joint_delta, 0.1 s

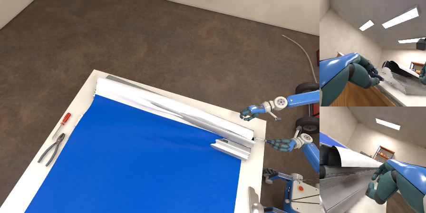R joints 69 30 -76 46 -22 5 120, 826 -49 66, 39 44 -81, 80 28 54, 2, tips 18 34 106, 18 60 108, 7 43 74. L joints 39 -5 -64 53 -62 -105 164, 617 -2 21, 98 15 -16, 5 -88 -48, 8, tips 15 -35 124, 23 -59 125, 7 -58 125. Torso joints 662. Base. Camera 1073 708 1161, 19 -49 -85, -91 -41 4

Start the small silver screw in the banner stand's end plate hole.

R501501497504501496502500t500499500i500500500m500500500 L499503500505500500498492t501491497i499506498m500502499
